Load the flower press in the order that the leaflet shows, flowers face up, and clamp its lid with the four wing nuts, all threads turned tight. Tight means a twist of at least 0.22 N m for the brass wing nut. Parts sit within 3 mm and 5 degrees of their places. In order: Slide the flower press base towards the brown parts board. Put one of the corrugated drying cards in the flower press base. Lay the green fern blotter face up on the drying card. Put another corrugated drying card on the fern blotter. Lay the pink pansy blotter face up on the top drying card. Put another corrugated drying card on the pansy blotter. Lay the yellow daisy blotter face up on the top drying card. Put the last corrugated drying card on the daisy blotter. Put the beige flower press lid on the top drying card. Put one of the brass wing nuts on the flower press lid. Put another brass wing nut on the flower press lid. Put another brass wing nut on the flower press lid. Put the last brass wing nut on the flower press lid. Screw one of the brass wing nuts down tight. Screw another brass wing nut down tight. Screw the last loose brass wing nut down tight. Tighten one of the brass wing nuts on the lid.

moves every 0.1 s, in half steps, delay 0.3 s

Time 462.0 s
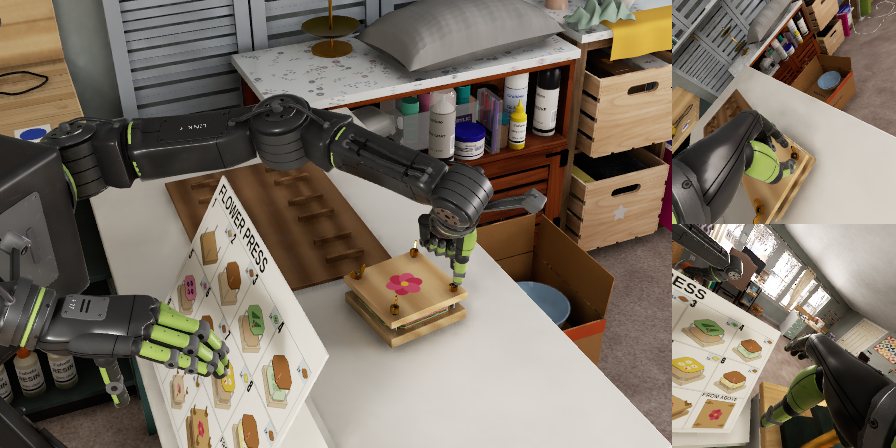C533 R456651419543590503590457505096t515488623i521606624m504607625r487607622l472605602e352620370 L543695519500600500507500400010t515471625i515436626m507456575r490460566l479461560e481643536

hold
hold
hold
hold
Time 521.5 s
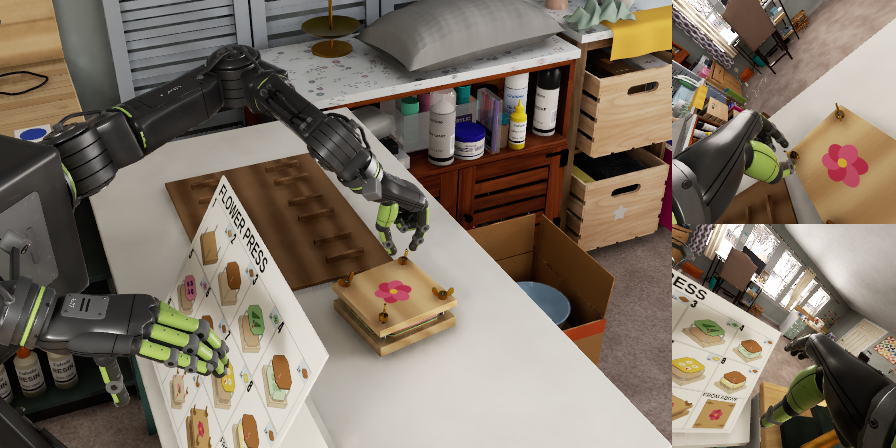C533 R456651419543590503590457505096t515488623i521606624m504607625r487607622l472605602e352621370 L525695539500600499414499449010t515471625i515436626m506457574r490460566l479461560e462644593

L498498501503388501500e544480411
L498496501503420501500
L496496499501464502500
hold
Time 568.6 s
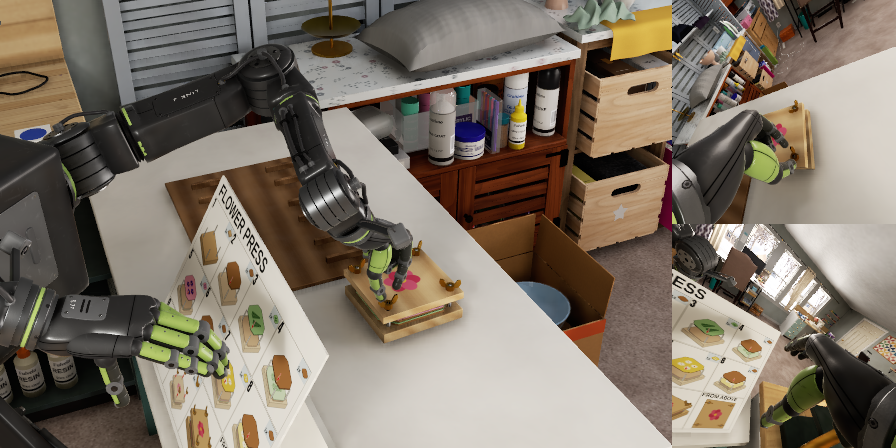C533 R456651419543590503590457505096t515488623i521606624m504607625r487607622l472605602e352620370 L517695510500600500444500417010t515471624i515436625m507456574r490460566l479461559e477633560

hold
hold
hold
hold
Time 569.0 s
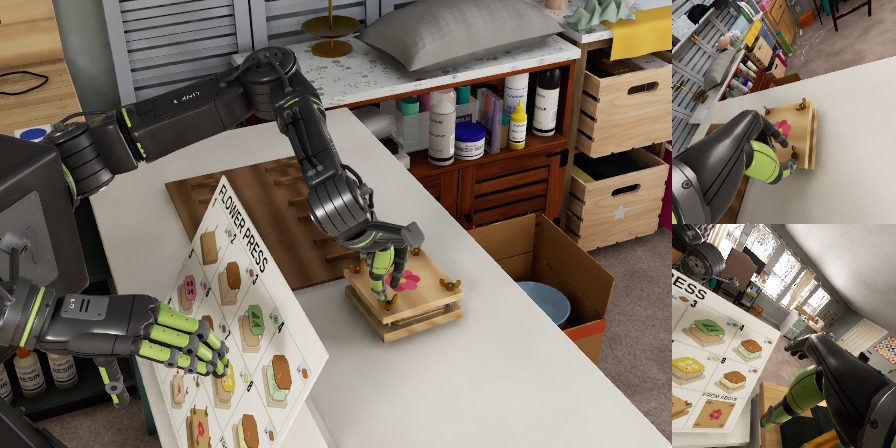C533 R456651419543590503590457505096t515488623i521606624m504607625r487607622l472605602e352620370 L517694510500600500445500416010t515471624i515436625m507456574r490460566l479461559e477633560

hold
L499514503
L499528503500506500500
L498524501500546500500
L498510501500588500500
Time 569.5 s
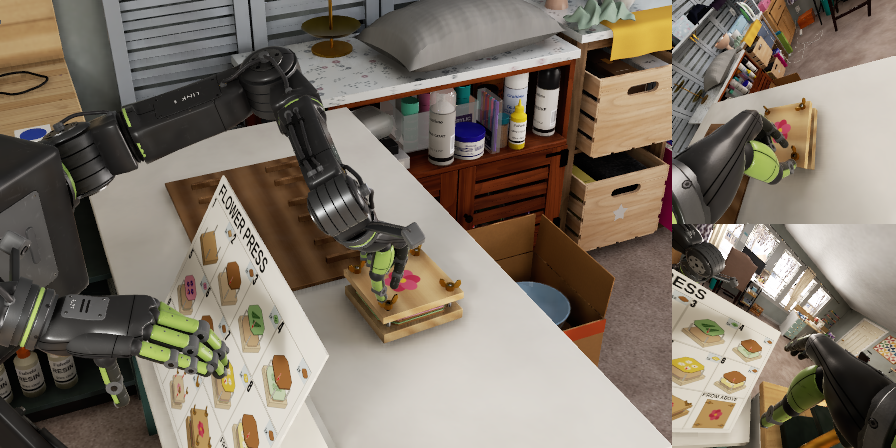C533 R456651419543590503590457505096t515488623i521606624m504607625r487607622l472605602e352620370 L517696510500600500445500417010t515471624i515436625m507456574r490460566l479461559e477633560

L496500501498608501500e467504589
L496500499498612501500
L496500499498612501500
L497500499498610501500
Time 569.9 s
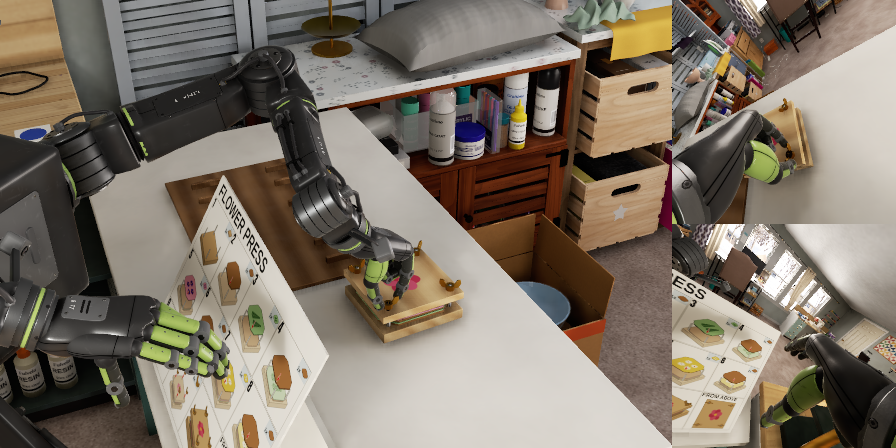C533 R456651419543590503590457505096t515488623i521606624m504607625r487607622l472605602e352620370 L517699510499600500406500466010t515471624i515435625m507456574r490460566l479461559e473635572

L497498499497600499500e460522562
L497498499497590499500i500502500
L497498499500582500500
L498498501500578500500
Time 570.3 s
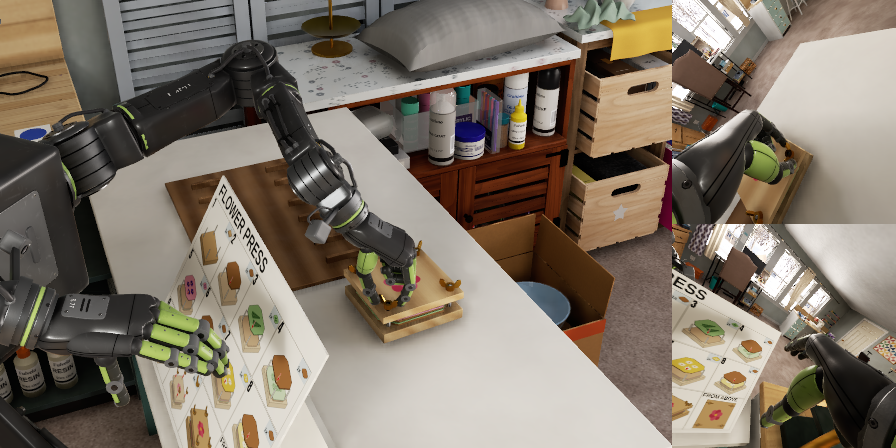C533 R456651419543590503590457505096t515488623i521606624m504607625r487607622l472605602e352621370 L517699510499600500406499534011t515471624i515434625m507456574r490460566l479461559e464640589

L498498501499576498500
L498498501499576498500
L498498501500578500500i500502500e514522487
L498498501500578500500
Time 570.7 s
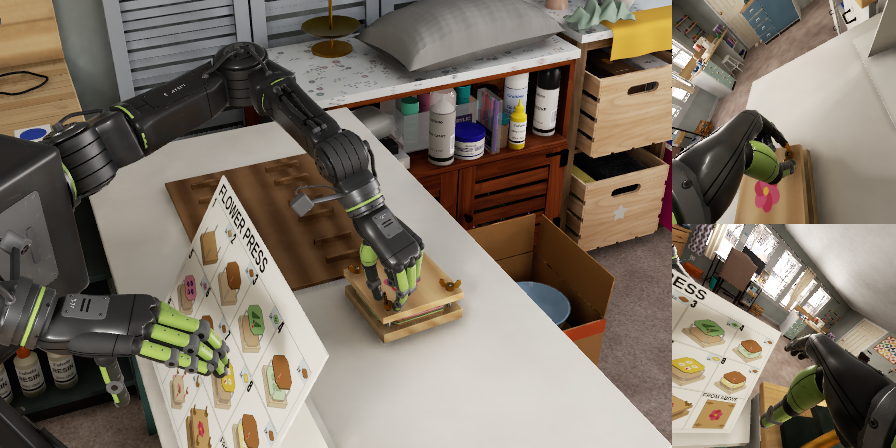C533 R456651419543590503590457505096t515488623i521606624m504607625r487607622l472605602e352620370 L517699510500600501441499580010t515471624i515435626m507456574r490460566l479461559e461643593

L498500501500586500500
L498498501500598500500
L498498501500606500500
L498498501500610500500i501502499e549502407
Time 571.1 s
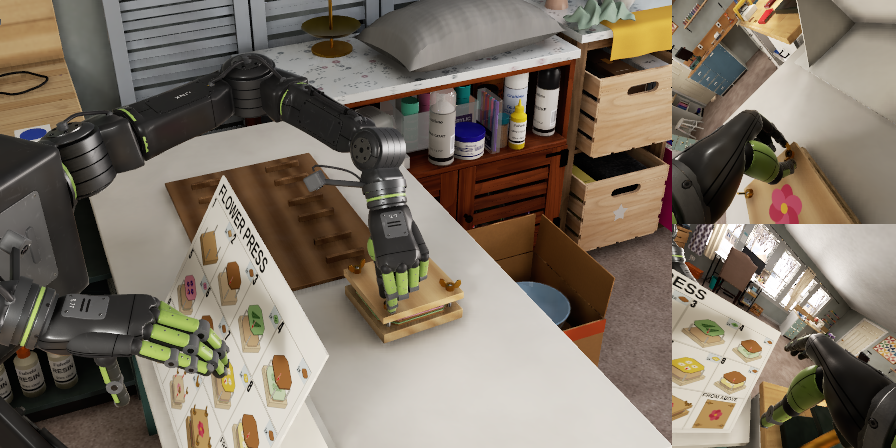C533 R456651419543590503590457505096t515488623i521606624m504607625r487607622l472605602e352620370 L517699510500600500505500600010t515471624i515435626m507456574r490460566l479461559e466647588

L498494501500570500500
L498488501502484499500
L497480503502416499500
L497474503499394498500i499499500e449488587
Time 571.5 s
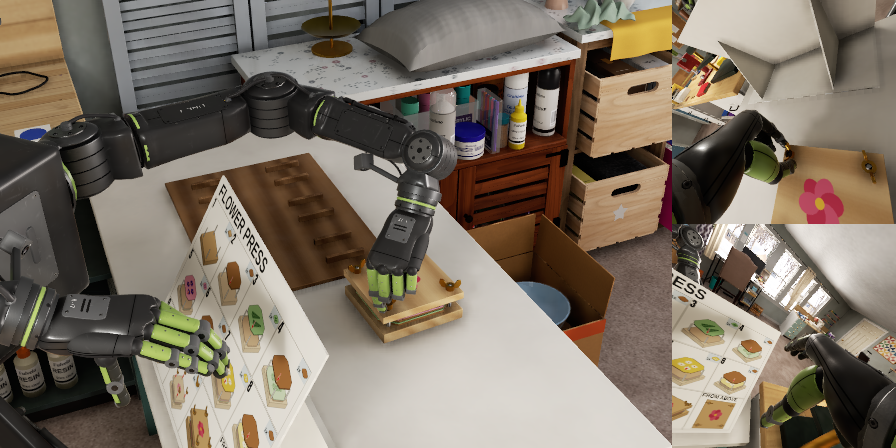C533 R456651419543590503590457505096t515488623i521606624m504607625r487607622l472605602e352620370 L517699510499600499561501580010t516472625i516436625m507456574r490460566l479461559e475648572

L497478499499396498500e450478572
L499486496497404499500e457478555
L499494496497414499500
L497498497498420501500
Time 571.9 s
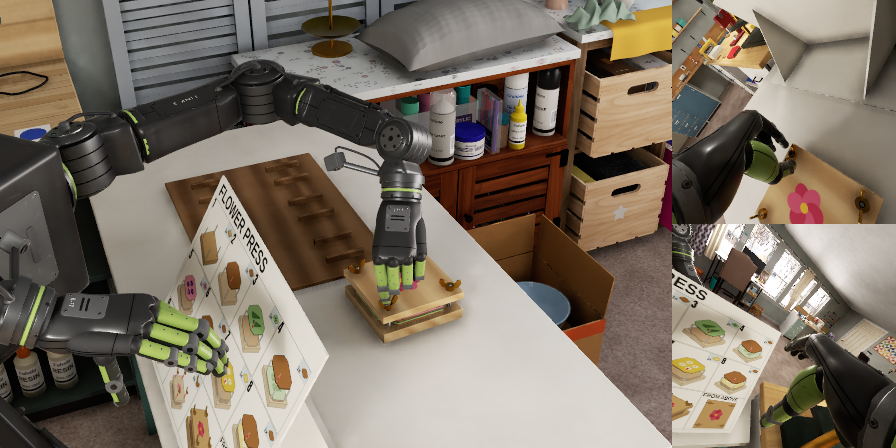C533 R456651419543590503590457505096t515488623i521606624m504607625r487607622l472605602e352621370 L516695510500600501497499600010t515471624i515436625m507456574r490460566l479461559e466646587

L495496497498422501500
L496496499500422500500
L497496499500420500500e505478490
L499498498500418500500
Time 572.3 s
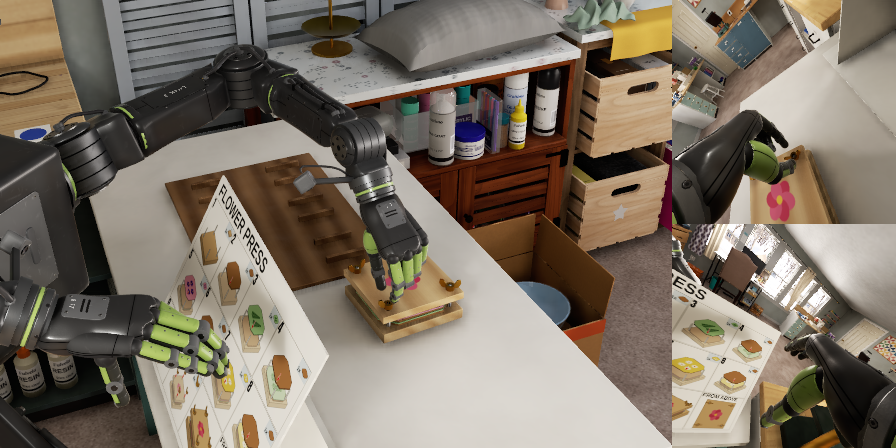C533 R456651419543590503590457505096t515488623i521606624m504607625r487607622l472605602e352621370 L516695510499600500434499575010t515471624i515436625m507456574r490460566l479461559e461643593

L499496498502416499500
L499498498502404499500e535468442
L500498500502392499500
L502496499502388499500
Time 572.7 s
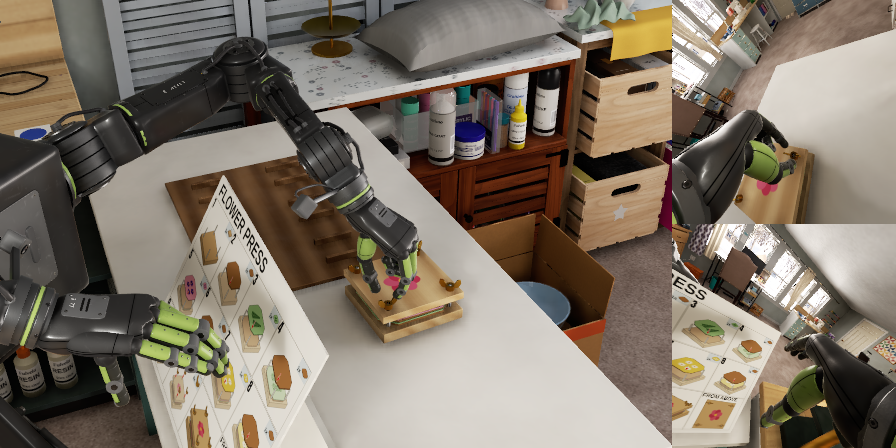C533 R456651419543590503590457505096t515488623i521606624m504607625r487607622l472605602e352620370 L516695510499600500403499523010t515471624i515436625m507456574r490460566l479461559e464639589

L500498500502388499500e543474401
L501496502502386499500
L499496503503394501500
L496498499501434502500
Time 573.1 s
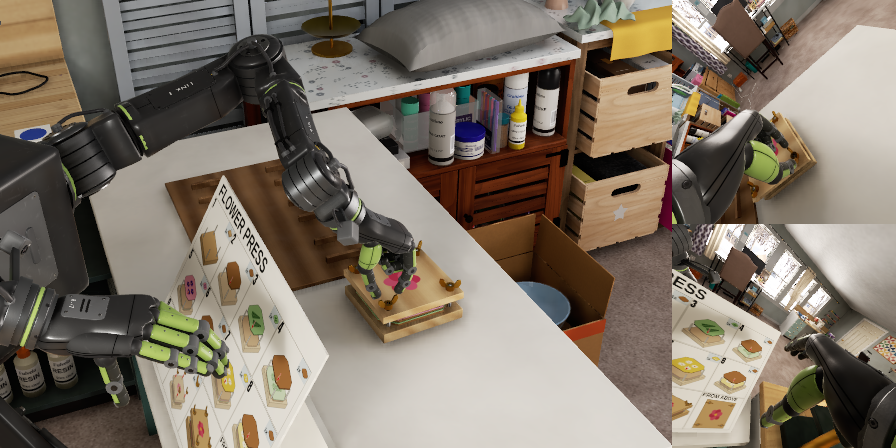C533 R456651419543590503590457505096t515488623i521606624m504607625r487607622l472605602e352621370 L517695510500600499412500453010t515471624i515436625m507456574r490460566l479461559e472633572

L496500499501476502500
hold
L497498503
L498498501500500500500
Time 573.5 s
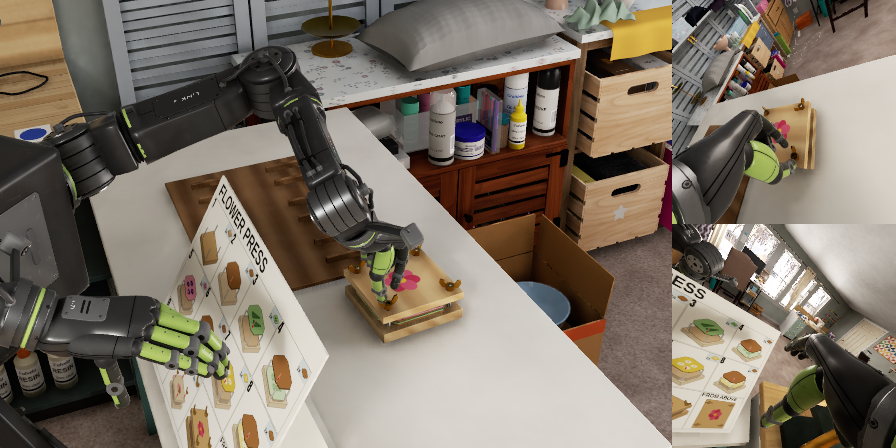C533 R456651419543590503590457505096t515488623i521606624m504607625r487607622l472605602e352621370 L517695510500600500445500416010t515471624i515436625m507456574r490460566l479461559e476633560

L498498501
hold
hold
hold
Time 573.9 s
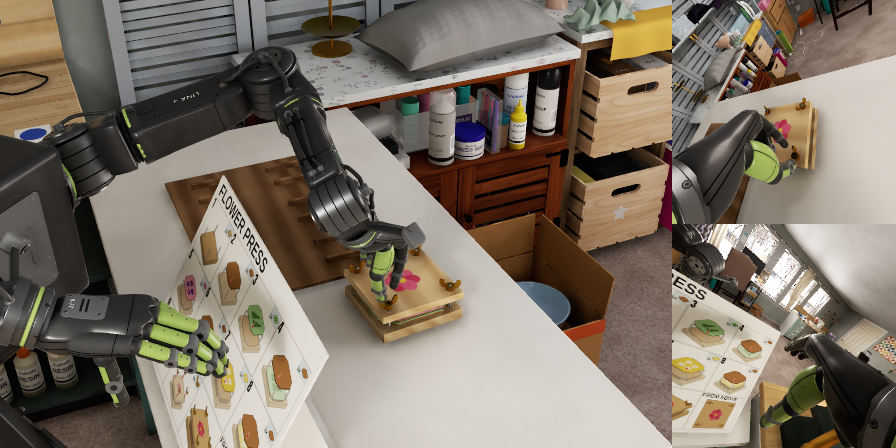C533 R456651419543590503590457505096t515488623i521606624m504607625r487607622l472605602e352621370 L517695510500600500445500416010t515471624i515436625m507456574r490460566l479461559e477633560

hold
L498514501e503502495
L498528501500508500500e502506499
L498524501500546500500e493504530
L498508501500588500500e479504570
L497498499500608500500e469508591
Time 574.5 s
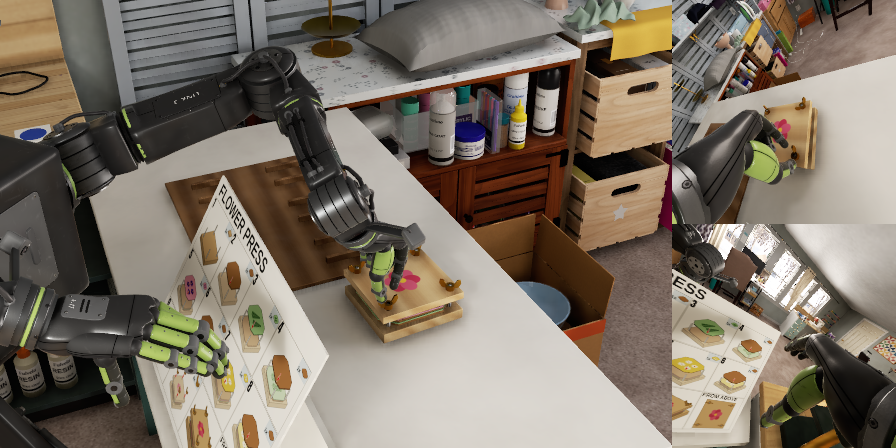C533 R456651419543590503590457505096t515488623i521606624m504607625r487607622l472605602e352620370 L517697510500600500445500417010t515471624i515436625m507456574r490460566l479461559e477633559

L496500499498612501500
L497500499498612501500e454524596
L497500499498610501500
L496498499499600498500i500501500
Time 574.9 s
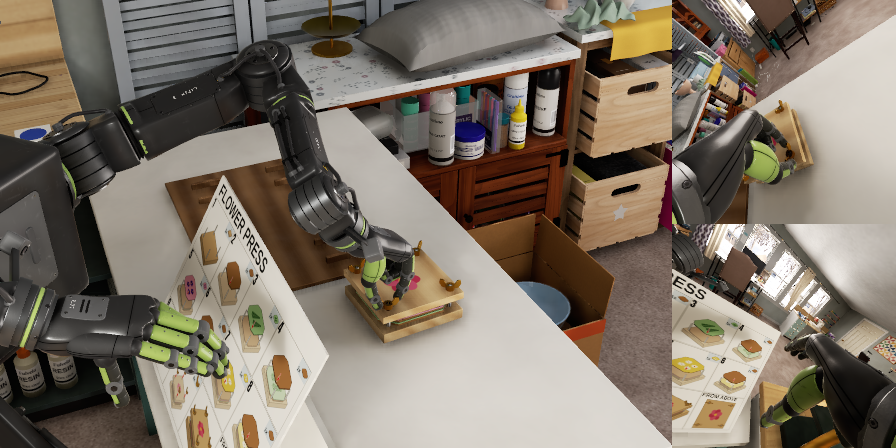C533 R456651419543590503590457505096t515488623i521606624m504607625r487607622l472605602e352620370 L517699510499600500403500476010t515471624i515435625m507456574r490460566l479461559e471635577

L496498499497590499500
L497500499498584501500e480512528
L498500501500578500500
L500498500499574498500
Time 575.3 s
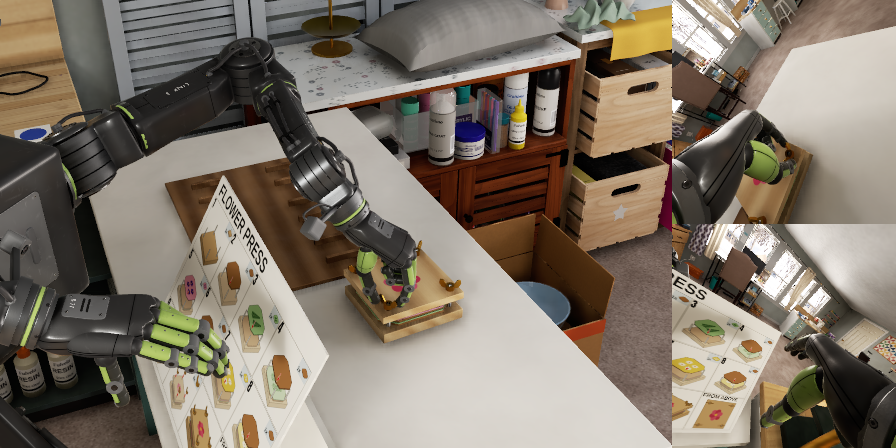C533 R456651419543590503590457505096t515488623i521606624m504607625r487607622l472605602e352621370 L517699510500600501409500541011t515471624i515434625m507456574r490460566l479461559e462641591

L498498501499574498500i500502500
L498498501500578500500e513526489
L498498501500580500500e524538477
L498498501500586500500
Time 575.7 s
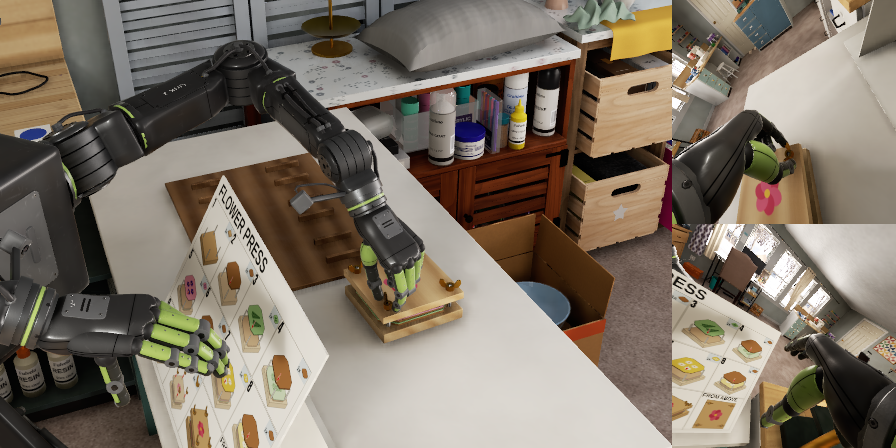C533 R456651419543590503590457505096t515488623i521606624m504607625r487607622l472605602e352620370 L517699510500600500446500584010t515471624i515435625m507456574r490460566l479461559e462643592

L498498501502598499500
L498498501502606499500
L498498501500610500500
L496494499500570500500i501502499
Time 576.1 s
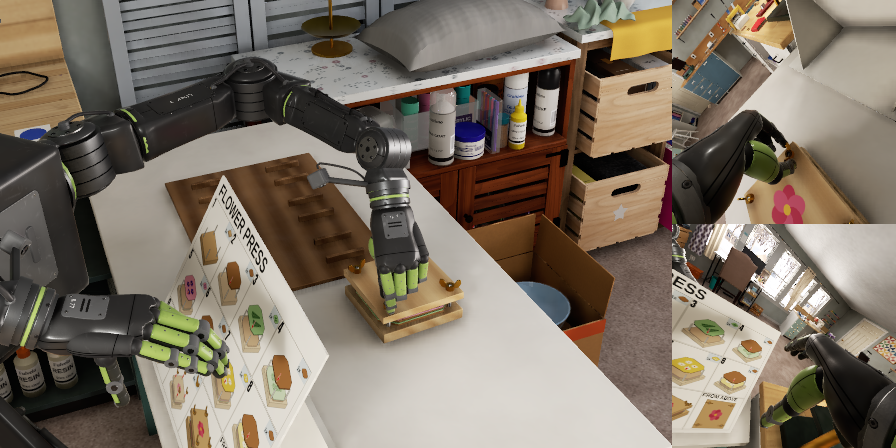C533 R456651419543590503590457505096t515488623i521606624m504607625r487607622l472605602e352620370 L517699510500600500515500599010t515471624i515435626m507456574r490460566l479461559e469649584

L496488499502484499500
L499480503502418499500e464486569
L497474503499394498500i500499500e450482584
L498478501497394499500e451486574
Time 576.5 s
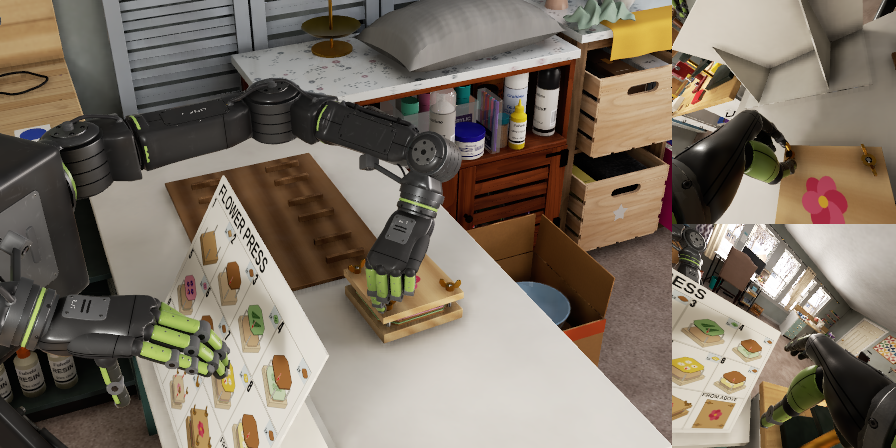C533 R457651419543590503590457505096t515488623i521606624m504607625r487607622l472605602e352620370 L516699509500600500559500581010t515472625i515436625m507456574r490460566l479461559e474650575

L499488496497404499500e458490556
L499494496497414499500i499499500
L497496497499418498500
L497496499499420498500
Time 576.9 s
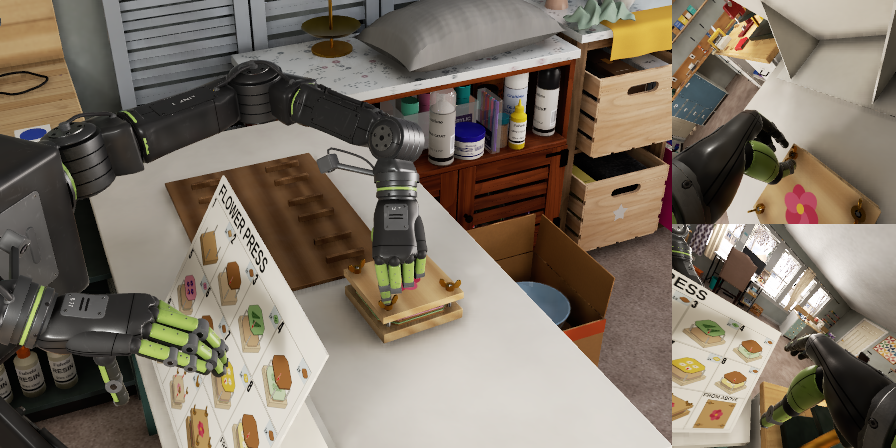C533 R456651419543590503590457505096t515488623i521606624m504607625r487607622l472605602e352620370 L516695510500600501488499599010t515471624i516436625m507456574r490460566l479461559e464647590

L497496499498420501500
L497498499498416501500e507484489
L497498499500414500500
L499496498502408499500e529476461
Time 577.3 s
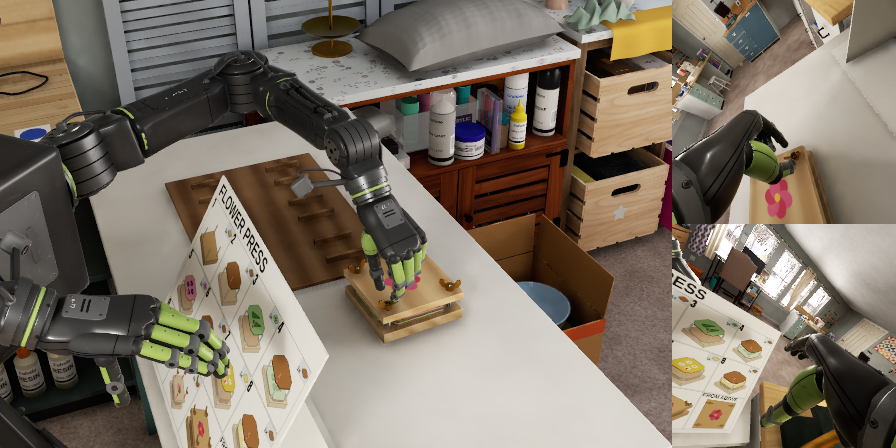C533 R456651419543590503590457505096t515488623i521606624m504607625r487607622l472605602e352620370 L517695510500600501433500575010t515471624i515436625m507456574r490460566l479461559e461646593

L499498498502398499500
L499496498502390499500e547470421
L500498500502386499500
L501496502502386499500e543480403
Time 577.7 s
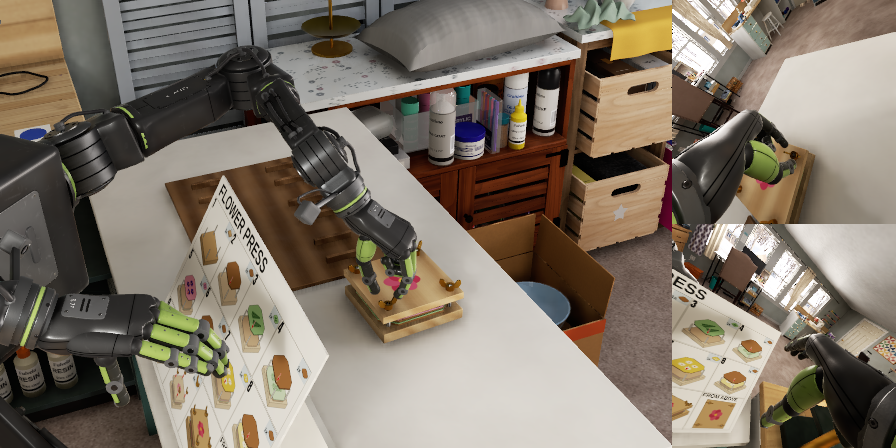C533 R456651419543590503590457505096t515488623i521606624m504607625r487607622l472605602e352620370 L517695510500600500400500508010t515471624i515435625m507456574r490460566l479461559e467641586

L498498501502386499500e536482401
L498498501502404499500e524476414
L496498501503446501500
hold
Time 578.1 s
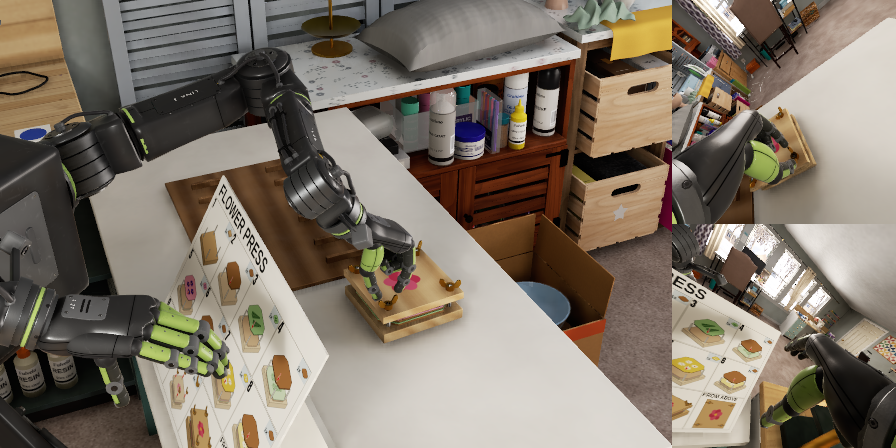C533 R456651419543590503590457505096t515488623i521606624m504607625r487607622l472605602e352620370 L517695510501600499421500439010t515471624i515435625m507456574r490460566l479461559e476637566

hold
hold
hold
hold
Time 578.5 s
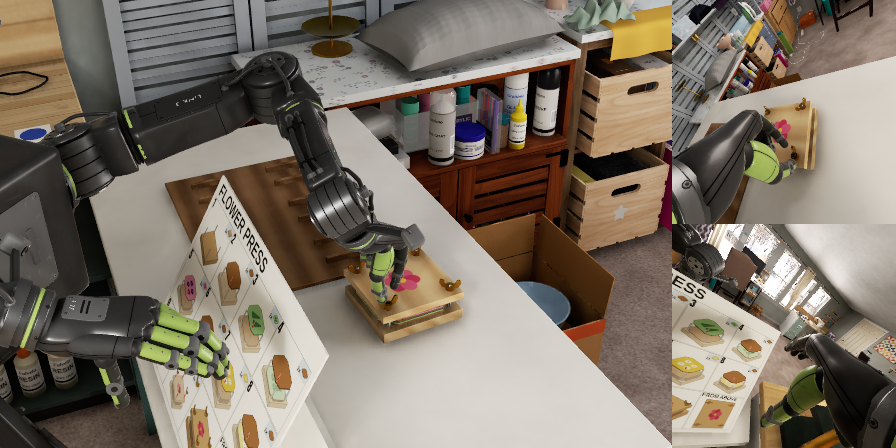C533 R456651419543590503590457505096t515488623i521606624m504607625r487607622l472605602e352620370 L517695510500600500446501416010t515471624i515435625m507456574r490460566l479461559e477635560

hold
hold
hold
L498512501
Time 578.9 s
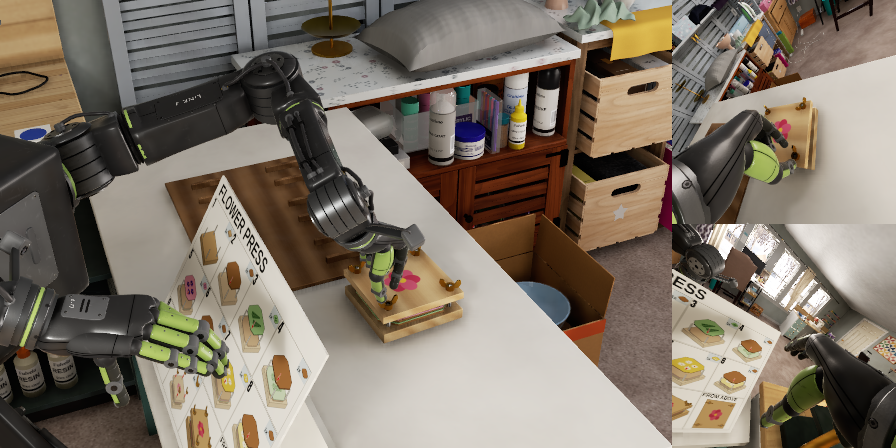C533 R456651419543590503590457505096t515488623i521606624m504607625r487607622l472605602e352620370 L517695510500600501445500416010t515471624i515435625m507456574r490460566l479461559e477635560

L500526500497508499500
L500522500498546501500
L498510501498588501500e478502571
L496500499500608500500e467502589
L496498499500612500500
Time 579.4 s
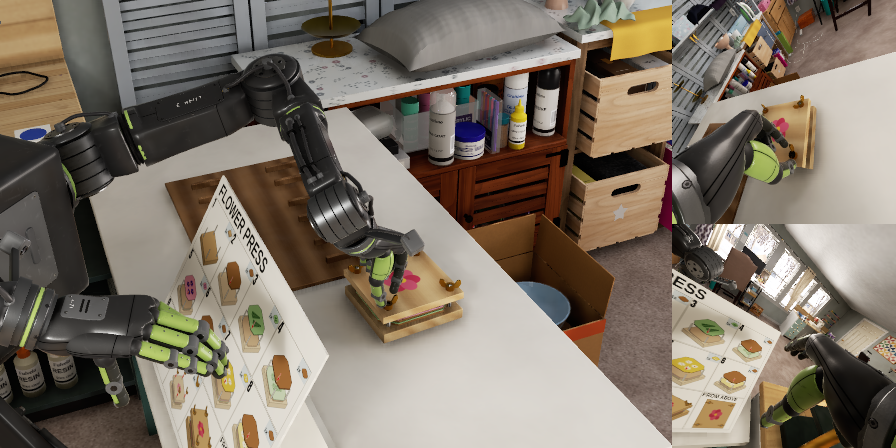C533 R456651419543590503590457505096t515488623i521606624m504607625r487607622l472605602e352621370 L517699510500600500440500420010t515471624i515435625m507456574r490460566l479461559e477637563

L497500499498612501500i500502500
L497500499497610499500e452526584
L496498499499600498500
L496498499499590498500
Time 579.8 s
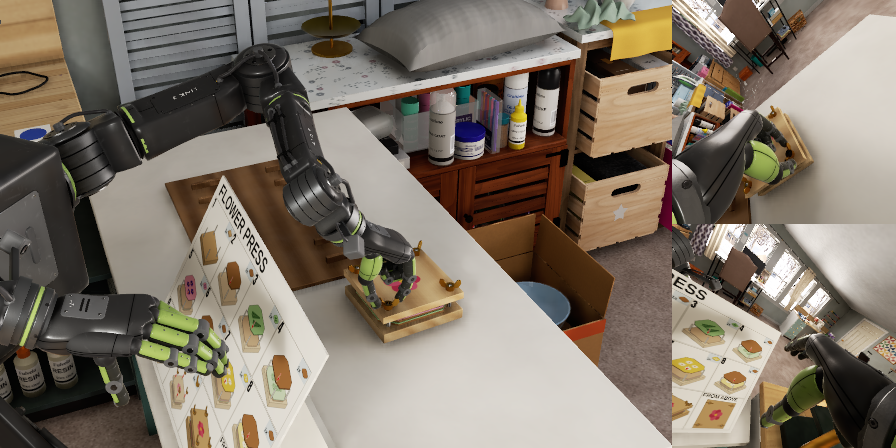C533 R456651419543590503590457505096t515488623i521606624m504607625r487607622l472605602e352620370 L517699510499600500400499496011t515471624i515434625m507456574r490460566l479461559e469640582

L497500499498584501500i500503500
L498498501498578501500
L498498501499574498500
L498498501499574498500
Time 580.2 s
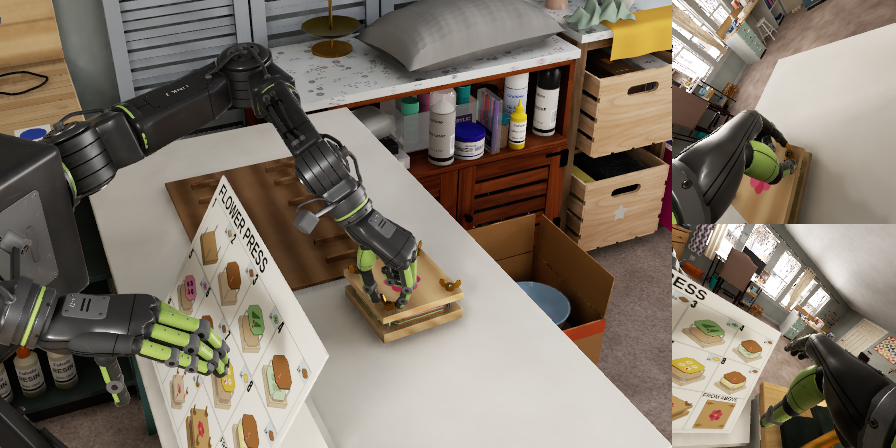C533 R456651419543590503590457505096t515488623i521606624m504607625r487607622l472605602e352620370 L517699510500600500416500555011t515471624i515434626m507456574r490460566l479461559e462644593

L498498501499576498500
L498498501502578499500
L498498501502584499500i501502499
L498498501500594500500
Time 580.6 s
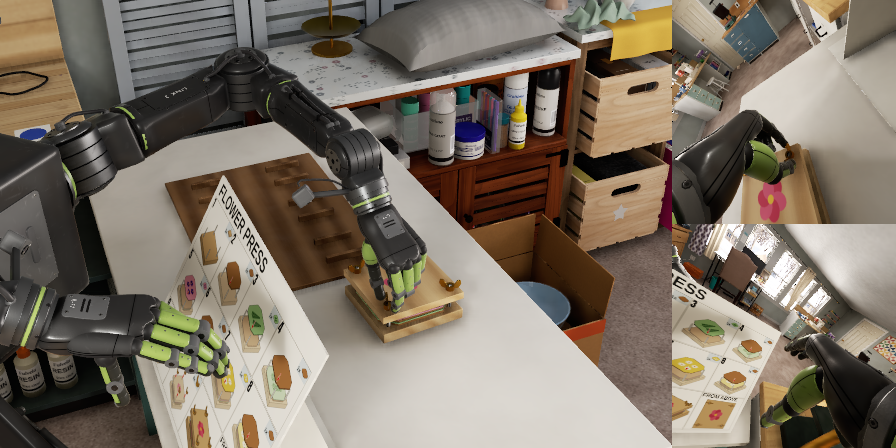C533 R456651419543590503590457505096t515488623i521606624m504607625r487607622l472605602e352620370 L517699510500600500458500591010t515471624i515435626m507456574r490460566l479461559e463646592

L498498501500604500500
L498498501502610499500
L498494501500578500500
L498488501500494500500
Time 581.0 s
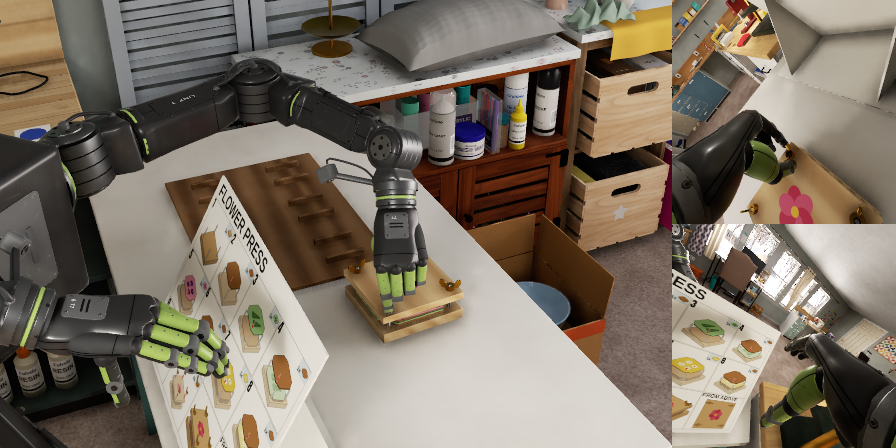C533 R456651419543590503590457505096t515488623i521606624m504607625r487607622l472605602e352620370 L517699510500600500532500595010t515471624i515435625m507456574r490460566l479461559e471649580

L498480501501422497500e464488569
L497474503499394498500i499499500e451484586
L496478501498394501500e451482574
L497486497498404501500e456480557
